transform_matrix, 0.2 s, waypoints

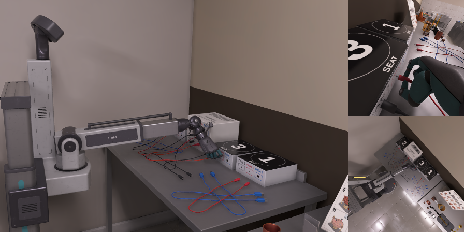R 790 -178 30, 41 5 -91, 0 -100 -5, 0, tips 18 36 104, 24 58 104, 7 32 69, -8 29 64, -17 31 56. Base. Camera -127 -1646 683, 40 89 -24, 92 -40 3
matrix: 0.914 0.003 0.406 0.790 -0.018 -0.999 0.050 -0.178 0.405 -0.053 -0.913 0.030; gripper: 0.000; thumb: 0.018 0.036 0.104; index: 0.024 0.058 0.104; middle: 0.007 0.032 0.069; ring: -0.008 0.029 0.064; little: -0.017 0.031 0.056
base: 0.000 0.000 0.000

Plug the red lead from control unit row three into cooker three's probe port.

matrix: 0.914 0.005 0.405 0.797 -0.017 -0.999 0.050 -0.177 0.405 -0.053 -0.913 0.030; thumb: 0.019 0.049 0.096; index: 0.021 0.046 0.097; middle: 0.007 0.033 0.070; ring: -0.008 0.029 0.062; little: -0.016 0.031 0.057
